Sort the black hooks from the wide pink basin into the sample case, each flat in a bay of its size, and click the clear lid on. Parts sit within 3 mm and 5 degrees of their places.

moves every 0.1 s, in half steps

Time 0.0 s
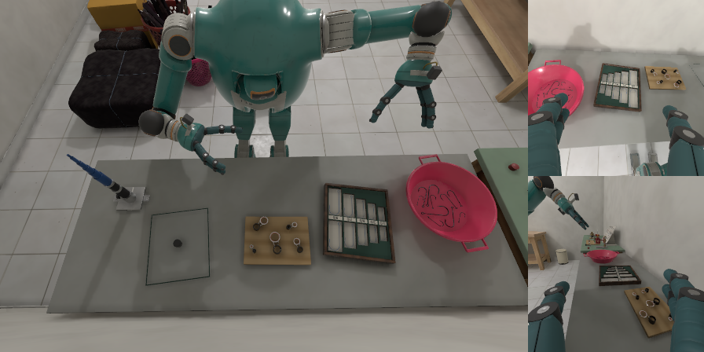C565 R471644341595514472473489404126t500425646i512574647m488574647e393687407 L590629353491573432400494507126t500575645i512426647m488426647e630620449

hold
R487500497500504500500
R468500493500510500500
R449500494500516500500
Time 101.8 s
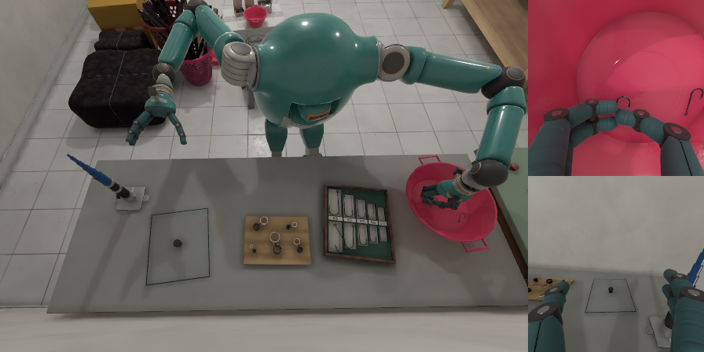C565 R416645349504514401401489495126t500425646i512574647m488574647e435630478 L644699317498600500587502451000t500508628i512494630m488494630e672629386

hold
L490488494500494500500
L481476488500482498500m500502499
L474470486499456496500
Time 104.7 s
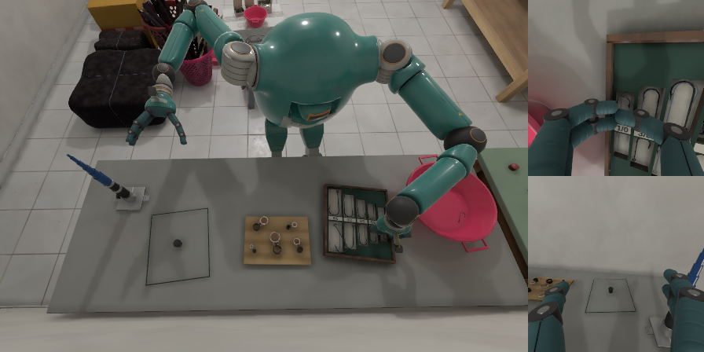C565 R416646349504514401401489495126t500425646i512574647m488574647e435630478 L599698291529596497405529511000t500508628i512494630m488494630e637641342

L500500500
L500504500
L500508500
L500510500
L500510500
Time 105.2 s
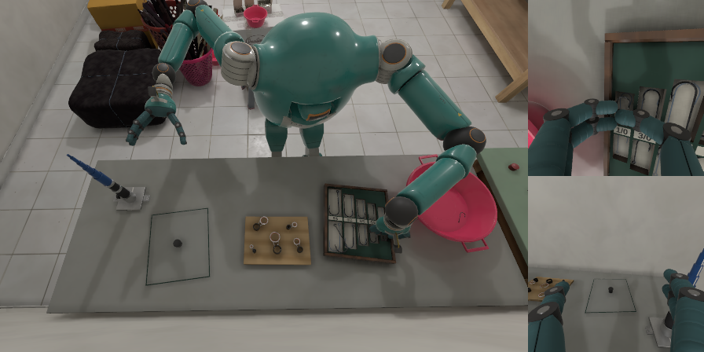C565 R416645349504514401401489495126t500425646i512574647m488574647e435630478 L599700291529596497405529511000t500508628i512494630m488494630e637642343

hold
L500502500
Lm500503498
hold
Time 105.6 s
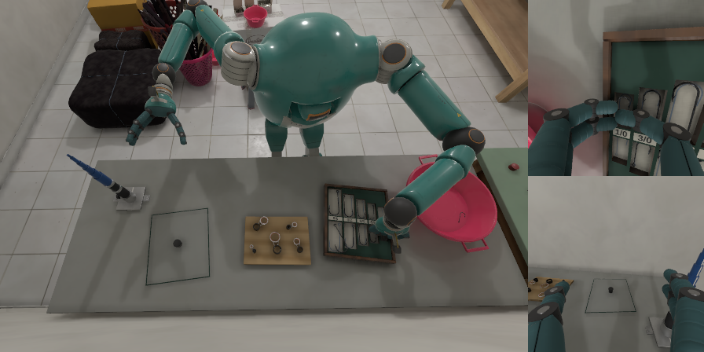C565 R416645349504514401401489495126t500425646i512574647m488574647e435630478 L599700291529596497405529511000t500508628i512494630m488494630e637642343

Lt500499500m500502499
Lm500501500
Lt500501500i500499500m500499500
Lt500502500i500497500m500497500
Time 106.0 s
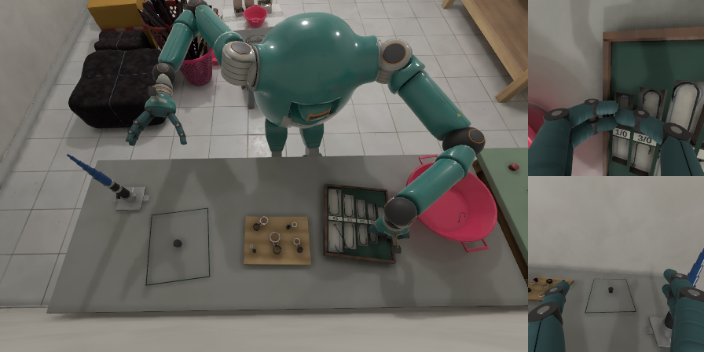C565 R416646349504514401401489495126t500425646i512574647m488574647e435630478 L599700291529596497405529511000t500508629i512494630m488494630e637642343

Lt500504500i500496500m500496500
Lt500503500m500496500
hold
Li500498500
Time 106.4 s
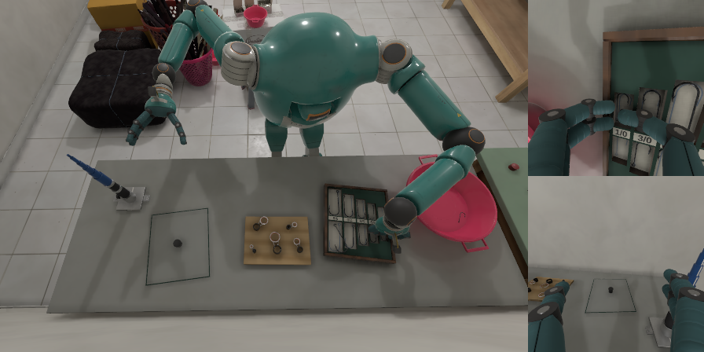C565 R416645349504514401401489495126t500425646i512574647m488574647e435630478 L599700291529596497405529511004t500511629i512490630m488490630e637642343

L500498500500502500500t500501501i500499501
L502482501502504500500
L511462504504512501500
L535442508509534504500
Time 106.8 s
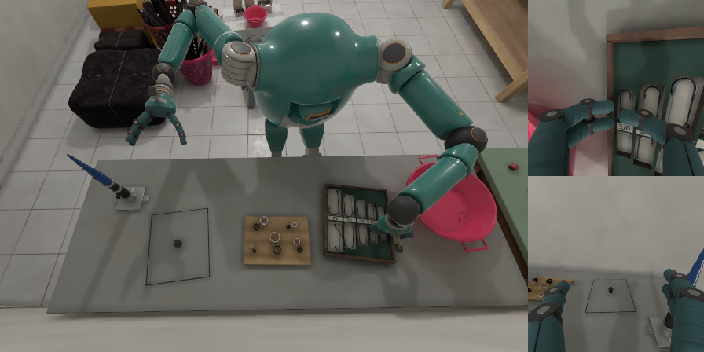C565 R416646349504514401401489495126t500425646i512574647m488574647e435630478 L600696291529596497406529516005t500512630i512489631m488489630e638640343

L561434514516558506500
L588450522519570510500
L605474526519574510500
L614492528517578510500e577470580
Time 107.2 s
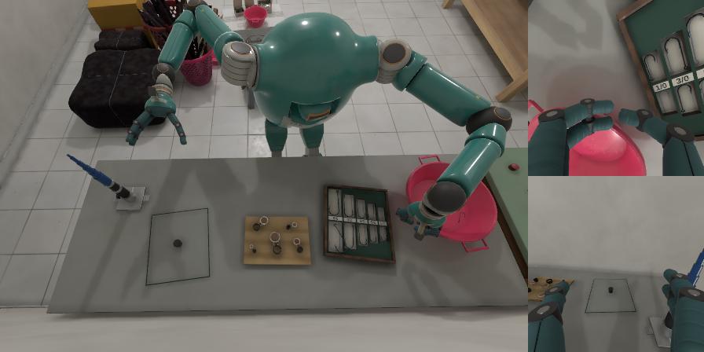C565 R416646349504514401401489495126t500425646i512574647m488574647e435630478 L617686295521598497424518562006t500512630i512489631m488489630e653632354

L615504526515578511500e567472581
L615518526513578511500
L613526526511580510500
L611528527509580510500
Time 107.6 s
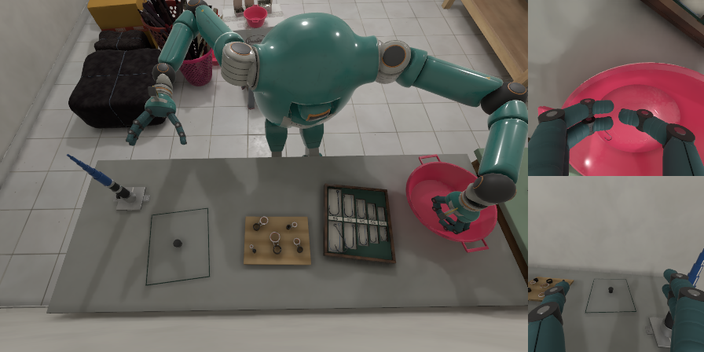C565 R416646349504514401401489495126t500425646i512574647m488574647e435630478 L639688300512599497464507593006t500512630i512489631m488489630e666628372

L611530527509580510500
L607530526504578509500
L598528524502570510500
L575524519501548506500
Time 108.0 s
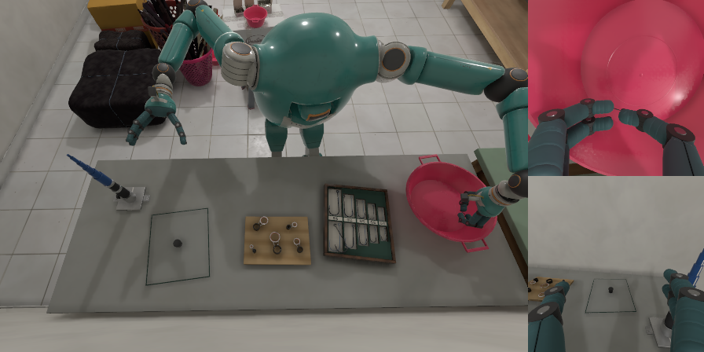C565 R416645349504514401401489495126t500425646i512574647m488574647e435630478 L666695307501600497527502596006t500512630i512489631m488489630e671627382

L548520511500524502500
L524510505500510500500
hold
hold
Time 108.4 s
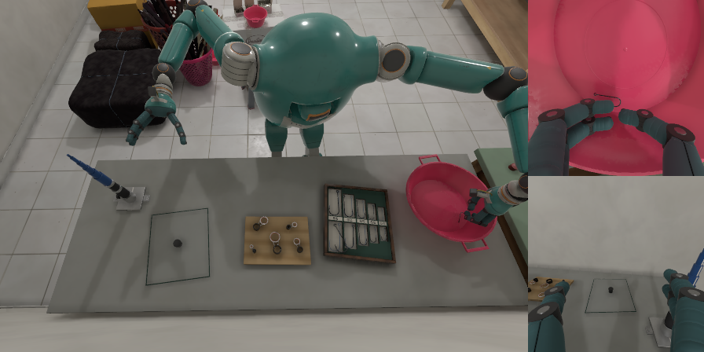C565 R416645349504514401401489495126t500425646i512574647m488574647e435630478 L672698309499600498538503593006t500512630i512489631m488489630e672627384

hold
hold
L494512501500504500500
L491522504500506500500
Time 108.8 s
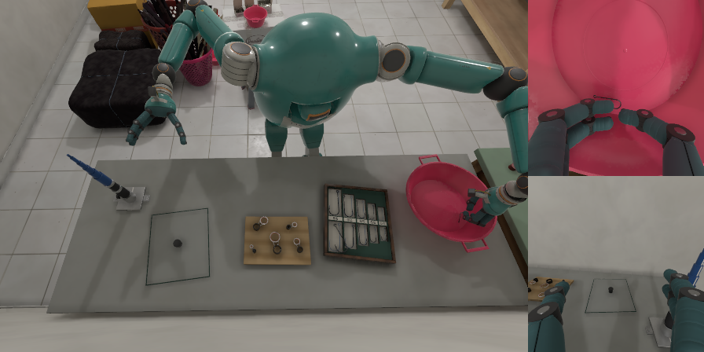C565 R416646349504514401401489495126t500425646i512574647m488574647e435630478 L671700309500600498539502592006t500512630i512489631m488489630e672627384

L489532507500508500500
L491534504500510500500e500504498
L494526501
L496516501
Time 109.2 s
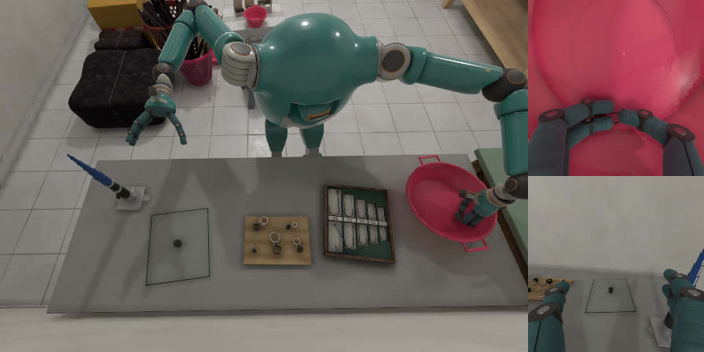C565 R416646349504514401401489495126t500425646i512574647m488574647e435630478 L670705309500600498544502590005t500511629i512489631m488489630e672629383

L491510506
L484508510
L480506513
L477506514i500499501
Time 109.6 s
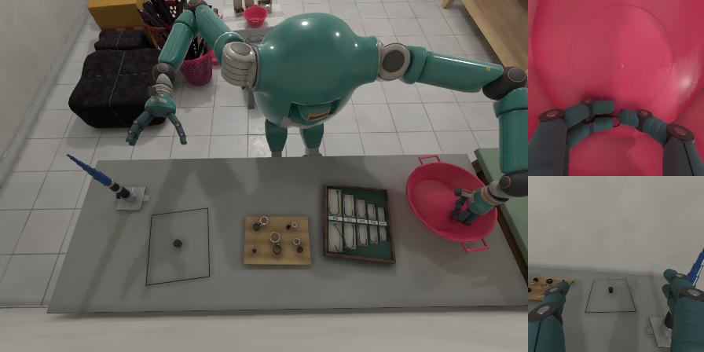C565 R416646349504514401401489495126t500425646i512574647m488574647e435630478 L667706311500600497544503590004t500511629i512490630m488490630e672628385

L477506514t500502502m500499501
L480504511
L489494505500506502500i500498501
L496484501500516502500t500502502
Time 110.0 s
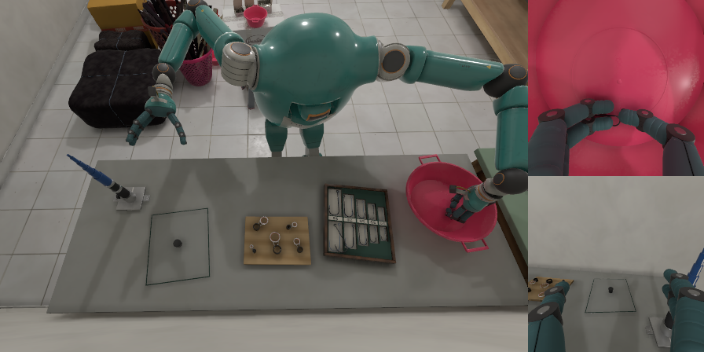C565 R416646349504514401401489495126t500425646i512574647m488574647e435630478 L663705313499600497547503588006t500512630i512489631m488489631e672627386

L501480496500534500500i500499500
L501484494500550498500t500500499
L498488492500558500500i500501500
L498490492502562500500t500499499
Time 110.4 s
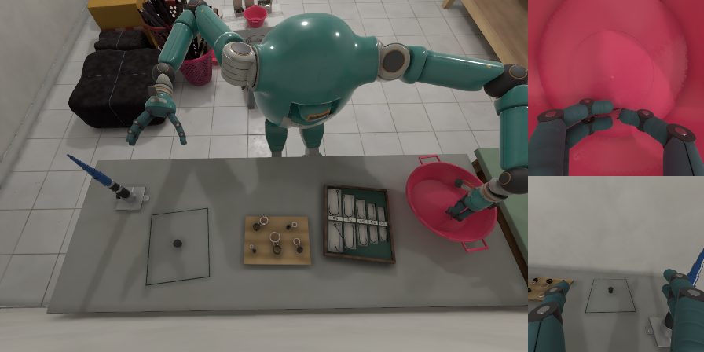C565 R416645349504514401401489495126t500425646i512574647m488574647e435630478 L663701312499600498576502564007t500513630i512489631m488489631e672627386

L496490493500562500500
L496490493500562500500
L499492494500562500500
L498492492500562500500e498496490
